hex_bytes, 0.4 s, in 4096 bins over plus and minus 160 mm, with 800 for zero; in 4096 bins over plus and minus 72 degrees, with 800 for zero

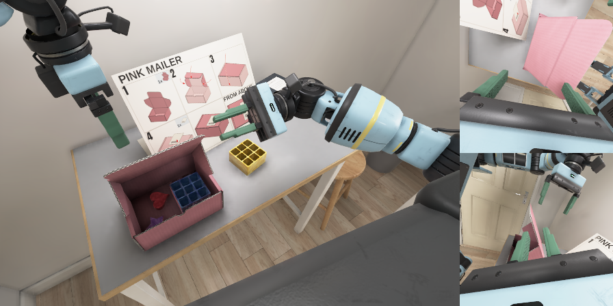R -14 310 338, -89 1 -45, -38 -56 74, 28. L -214 265 304, 4 100 1, 62 -2 -79, 110. Base. Camera 1364, 0 76 65, 100 0 0

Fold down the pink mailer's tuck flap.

81C8217F38378487C2BF38706F78BC7DC7BE88E000800800800
